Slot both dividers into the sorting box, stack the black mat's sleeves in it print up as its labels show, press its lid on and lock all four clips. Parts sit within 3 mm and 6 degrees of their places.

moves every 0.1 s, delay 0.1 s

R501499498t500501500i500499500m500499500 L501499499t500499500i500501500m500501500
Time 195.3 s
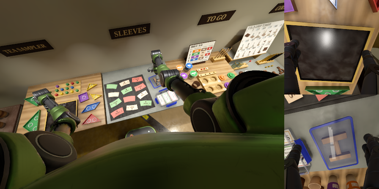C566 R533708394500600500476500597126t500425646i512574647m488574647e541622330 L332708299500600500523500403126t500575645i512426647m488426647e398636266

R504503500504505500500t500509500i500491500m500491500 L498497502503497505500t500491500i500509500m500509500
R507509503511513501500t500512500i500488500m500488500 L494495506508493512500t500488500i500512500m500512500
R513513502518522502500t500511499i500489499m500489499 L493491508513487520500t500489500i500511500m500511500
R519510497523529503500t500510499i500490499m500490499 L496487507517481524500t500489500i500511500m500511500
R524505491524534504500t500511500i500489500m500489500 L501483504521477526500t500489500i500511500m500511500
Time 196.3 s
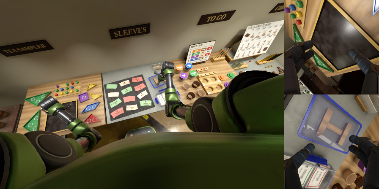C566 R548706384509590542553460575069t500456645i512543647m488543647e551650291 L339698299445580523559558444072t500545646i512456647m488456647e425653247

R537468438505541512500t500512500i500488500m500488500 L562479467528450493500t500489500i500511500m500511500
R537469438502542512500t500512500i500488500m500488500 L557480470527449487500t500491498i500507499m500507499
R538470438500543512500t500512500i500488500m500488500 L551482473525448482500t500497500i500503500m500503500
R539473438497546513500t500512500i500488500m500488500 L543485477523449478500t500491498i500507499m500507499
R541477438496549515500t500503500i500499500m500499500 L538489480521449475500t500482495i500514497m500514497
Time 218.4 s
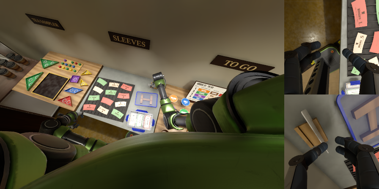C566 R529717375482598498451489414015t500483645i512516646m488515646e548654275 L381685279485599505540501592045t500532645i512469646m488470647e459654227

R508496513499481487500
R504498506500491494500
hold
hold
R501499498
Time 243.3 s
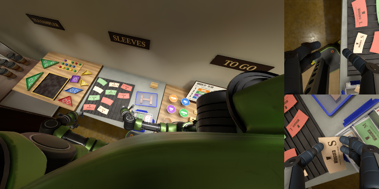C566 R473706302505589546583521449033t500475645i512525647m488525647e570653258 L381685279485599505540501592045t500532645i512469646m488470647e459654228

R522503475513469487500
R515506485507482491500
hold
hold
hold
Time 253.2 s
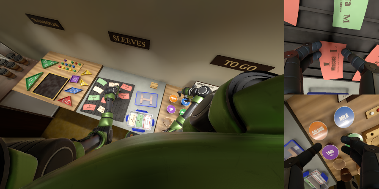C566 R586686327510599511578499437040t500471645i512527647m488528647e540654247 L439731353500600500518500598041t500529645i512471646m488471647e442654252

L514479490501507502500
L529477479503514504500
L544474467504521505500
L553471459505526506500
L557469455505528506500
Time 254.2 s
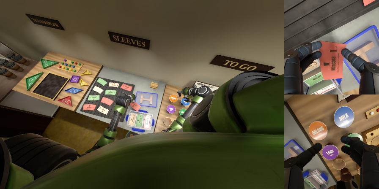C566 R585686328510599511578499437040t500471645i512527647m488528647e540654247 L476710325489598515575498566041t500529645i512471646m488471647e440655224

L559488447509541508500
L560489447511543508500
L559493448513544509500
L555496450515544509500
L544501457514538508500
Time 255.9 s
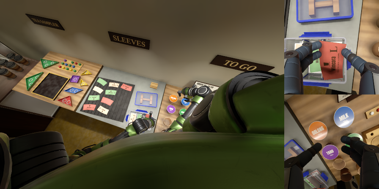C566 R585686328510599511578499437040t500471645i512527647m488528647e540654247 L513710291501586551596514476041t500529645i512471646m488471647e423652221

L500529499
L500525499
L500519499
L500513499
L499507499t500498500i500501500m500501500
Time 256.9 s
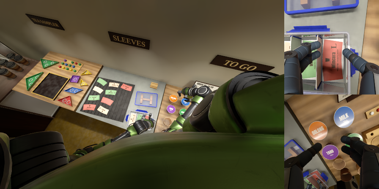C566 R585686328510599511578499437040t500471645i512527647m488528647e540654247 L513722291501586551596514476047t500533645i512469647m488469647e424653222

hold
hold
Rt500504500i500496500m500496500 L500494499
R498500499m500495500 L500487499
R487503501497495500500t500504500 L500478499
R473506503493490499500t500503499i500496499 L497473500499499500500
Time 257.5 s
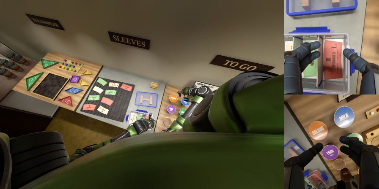C566 R584686328510599510579498438032t500474645i512524647m488524647e540654247 L513718291501586551596514476047t500533645i512468647m488468647e424653222

R455510504488482498500t500501500i500499500 L483476503494494502500
R440513503486476497500 L465481507488489505500
R430515500486470496500t500500501 L447484507481483507500
R425516496488467496500 L435483505478480508500
R425518486490466496500 L429481501477479507500
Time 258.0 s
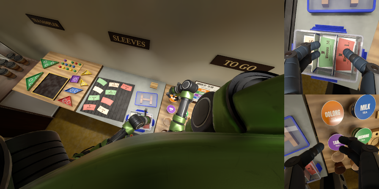C566 R562691328514599496593485468030t500475645i512523647m488523647e545654245 L500710292490593536598516487047t500533645i512468647m488468647e424652218

R427521476491465497500 L427480498478478507500
R431523467493463498500 L426480496479477506500
R434525461494460500500 L426480496481477505500
R436526458496456500500 L425480497484476503500
R437526458498453501500 L425480499486475502500
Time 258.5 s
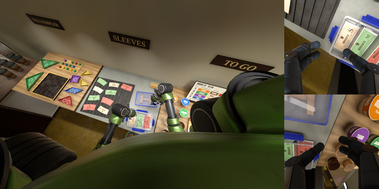C566 R531701317523597495594479525030t500476646i512523647m488523647e555653241 L467702291477597498596523514047t500533645i512468647m488468647e433651209

R435526461501449502500 L425481502490474501500
R434526465503447504500 L425481505494473500500
R434525468504447505500 L424482506499474499500
R438523469505450506500 L423483507502475499500
R448519473504459506500 L423484503506476499500
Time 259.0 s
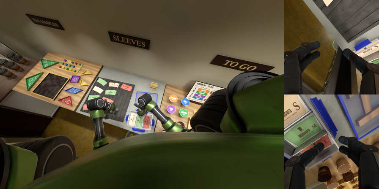C566 R500713300515597518543477587030t500476646i512523647m488523647e564654249 L431693292486597479583523551047t500533645i512468647m488468647e450653214

R460515478503469505500 L423485499509476500500
R476509486502481503500 L425488490511476501500
L426490482513476502500
L430493473515477504500
L436493469516478505500
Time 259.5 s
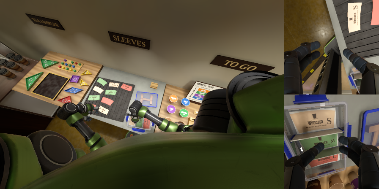C566 R489718294505597524517475595030t500476646i512523647m488523647e563654253 L401688289492599490561513578047t500533645i512468647m488468647e455654222

L448495470514481506500
L461495475511485505500
L477497484507491504500
hold
hold
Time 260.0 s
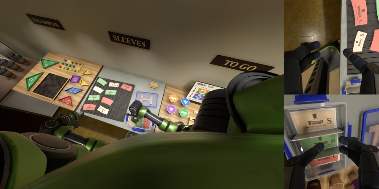C566 R489718294505597524517476595030t500476646i512523647m488523647e563655253 L382686279487599506541500591047t500533645i512468647m488468647e459654228

hold
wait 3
R501500500 L501500500
hold
hold
hold
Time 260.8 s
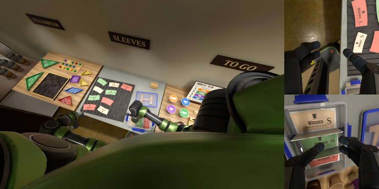C566 R489718294505597524517476595030t500476646i512523647m488523647e563654253 L382686279486599506540500591047t500533645i512468647m488468647e460654227

R511495506499509499500 L503505511500502499500t500498500i500502500m500502500
R524491513497518498500 L506511523500504498500t500497500m500503500
R541485520495531497500 L510522539500506496500t500498500m500502500
R552480525495541497500 L514531550500507494500t500497500i500502500m500503500
R561476529495549496500 L516541556499507493500t500499500i500501500m500500499
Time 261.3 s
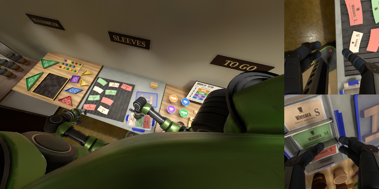C566 R499714299513598517540479589030t500476646i512523647m488523647e564654250 L384691288489599506545499589043t500531645i512470647m488470647e457654227

R565475531495553496500 L518548556498506493500m500499500
R567474534497553497500 L517552552497505494500t500501500m500499500
R566474536499552498500 L515553547497504495500
R565474539502548499500 L512546538497502497500
R565474539504544500500 L510536527498501498500
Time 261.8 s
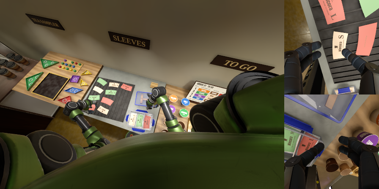C566 R530702316521598495594481528030t500476646i512523647m488523647e556653240 L392715313500600501552499585043t500531645i512471647m488470646e443655235

R567474536506540501500 L506521515
R570475531507537502500
R574477521509535502500
R576480512510534503500 L501499499
R576482503513533503500
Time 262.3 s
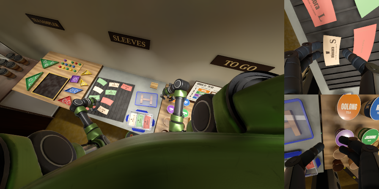C566 R557692328513599494596486475030t500476646i512523647m488523647e548654244 L393720317500600500552500585043t500531645i512471647m488470646e440655237

R572484499515530503500
R561486495514524501500
R546488495512518500500
R527493496508511499500
R513497498504505499500
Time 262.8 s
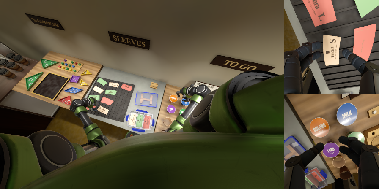C566 R584686328509599509579499439030t500476646i512523647m488523647e541654247 L393720317500600500552499585043t500531645i512471647m488470646e440655237

R504499499
hold
hold
L500511498
L499522498
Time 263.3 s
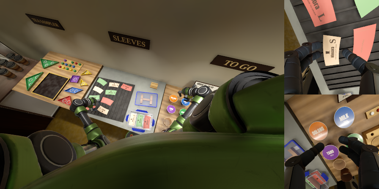C566 R586686328510599511578499437030t500476646i512523647m488523647e540654247 L393721317500600500552499585043t500531645i512471647m488470646e440655237

L499529498
L499528499500500501500
L500522499
L501514499
L501507499500500500500
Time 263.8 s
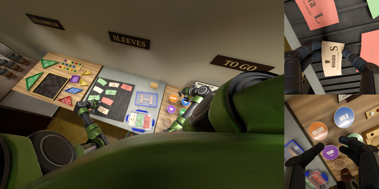C566 R586686328510599511578499437030t500476646i512523647m488523647e540654247 L393732317500600500552500585043t500531645i512471647m488470646e439655239

hold
hold
Lt500496500i500504500m500504500
Lt500489500i500511500m500511500
Lt500497500i500502500m500502500
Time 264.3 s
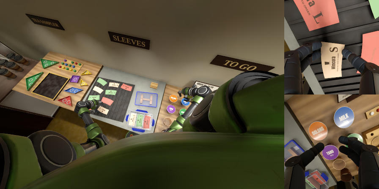C566 R586686328510599511578499437030t500476646i512523647m488523647e540654247 L392733317500600500552500585041t500529645i512473647m488470646e439655240

Lt500496499i500503499m500506499
Lm500502499
L501501498
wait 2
L501498498
L501494498
L500488499
L503483499500501501500
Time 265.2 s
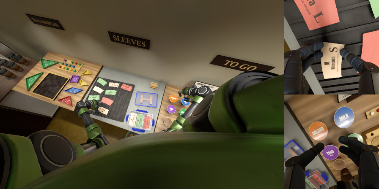C566 R586686328510599511578499437030t500476646i512523647m488523647e540654247 L393732317500600500552500585034t500526645i512475646m488475646e439655239

L516479498502505503500
L532477497503511506500
L549475493504517508500
L560474488505520509500
L567475483506522509500
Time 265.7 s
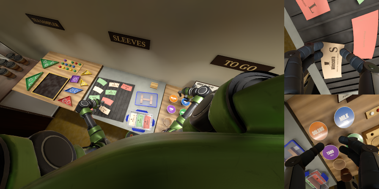C566 R586686328510599511578499437030t500476646i512523647m488523647e541654247 L402723316494600503562502579034t500526645i512475646m488475646e445655232

L569477481506524508500
L569479479506526507500
L568480478507527505500
L568482478508528504500
L568482479509530504500
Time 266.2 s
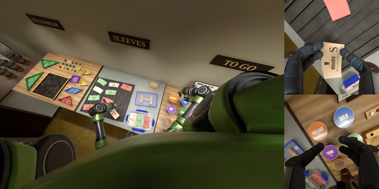C566 R586686328510599511578499437030t500476646i512523647m488523647e540654247 L432713309484597516586505551034t500526645i512475646m488475646e451652209

L569483481512532504500
L570485483514534504500
L567491482514534504500
L562497481514534504500
L550502481512529503500
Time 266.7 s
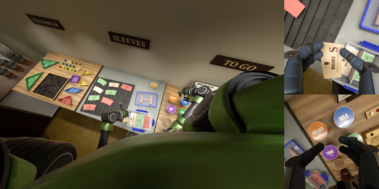C566 R586686328510599511578499437030t500476646i512523647m488523647e540654248 L463706301490591540599508506034t500526645i512475646m488475646e437646193

L537506483509523502500
L522506489505513501500
L510504494502506500500
hold
hold
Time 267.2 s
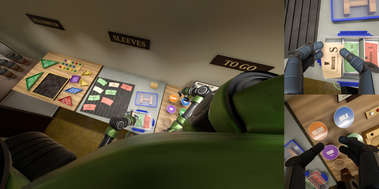C566 R586686328510599511578499437030t500476646i512523647m488523647e540654247 L478707295501585553596513477034t500526645i512475646m488475646e424644193

hold
L500507501
L500515501
L500523501
L500528500
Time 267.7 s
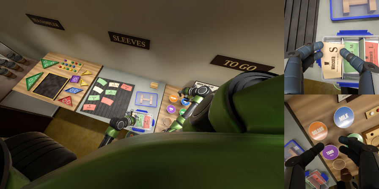C566 R586686328510599511578499437030t500476646i512523647m488523647e540654248 L478709296501585552596513476034t500526645i512475646m488475646e425644194

L500528500
L500526500
L500519500
L500514499
Lt500499500i500501500m500501500
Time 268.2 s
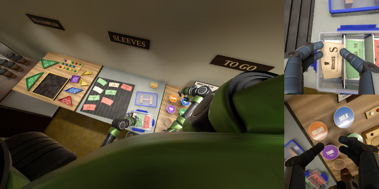C566 R586686328510599511578499437030t500476646i512523647m488523647e540654247 L478721296501585552596513476034t500526645i512475646m488475646e426646196

Lt500502500i500499500m500499500
Lt500503500i500497500m500497500
hold
hold
hold
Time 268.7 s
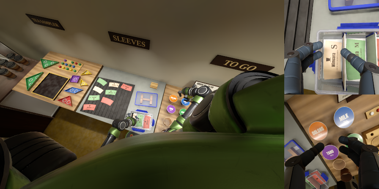C566 R586686328510599511578499437030t500476646i512523647m488523647e540654247 L478723296501585552596513476039t500528645i512473646m488472646e426646196

hold
L500494500
L500488500
L500478499
L499474499501502501500t500497500i500504500m500503500
L495479501507511507500t500496500m500504500
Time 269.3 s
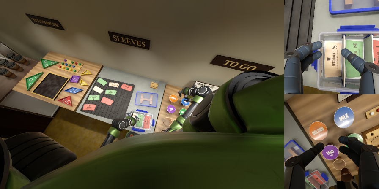C566 R586686328510599511578499437030t500476646i512523647m488523647e540654247 L478716296502585553596513476038t500528645i512473646m488472646e425645195

L491488503513522515500i500504500
L489495503520533523500t500499500i500501500m500500501
L490496502523541527500t500497500i500503500m500502500
L493496501524546529500t500500501i500501500m500500501
L497495499523548529500t500497499i500503499m500503499
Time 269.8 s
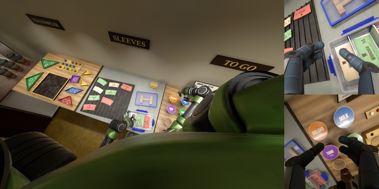C566 R586686328510599511578499437030t500476646i512523647m488523647e540654247 L475712297508568573564552444030t500524645i512477646m488476647e424643191

L501495497521549529500t500499500i500501500m500501500
L504496496520550529500t500500501i500499500m500501500
L506497495519551528500t500501501i500499501
L506498494518551528500
L507499493517552528500
